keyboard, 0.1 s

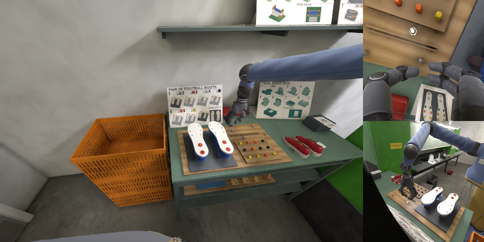R 360 555 640, 0 100 -1, -94 -1 -35, 17, tips 0 -20 159, 15 19 160, -15 19 161. Base. Camera 638, 0 64 77, 100 0 0

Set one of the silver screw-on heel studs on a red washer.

> d2 f11 w2 x1
